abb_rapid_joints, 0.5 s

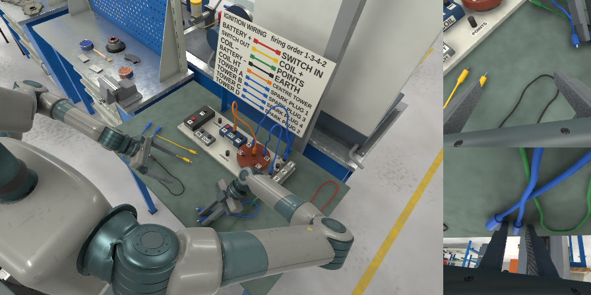R joints 60 47 -97 105 109 -65 83, 358 -152 18, -55 44 -71, -62 -78 0, 28. L joints 58 50 -100 133 22 -43 43, 454 60 85, 36 -61 -71, -87 -50 -1, 119. Torso joints 854. Base. Camera 31 -410 1005, 53 30 -80, 49 -87 1
T_ROB_R: MoveAbsJ [59.7,46.8,-97.5,104.5,109.2,-65.2,83.2], vmax, fine, tool0;
T_ROB_R: g_MoveTo 28.0;
T_ROB_L: MoveAbsJ [58.1,49.7,-99.8,132.8,21.5,-43.3,43.0], vmax, fine, tool0;
T_ROB_L: g_MoveTo 119.5;
Set_torso [854.4];
Set_base [0.0,0.0,0.0];

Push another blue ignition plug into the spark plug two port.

T_ROB_R: MoveAbsJ [59.5,46.5,-97.7,104.3,108.5,-65.0,83.4], vmax, fine, tool0;
T_ROB_R: g_MoveTo 0.0;
T_ROB_L: MoveAbsJ [58.2,49.7,-99.8,132.7,21.6,-43.3,42.9], vmax, fine, tool0;
Set_base [0.0,-0.2,0.0];
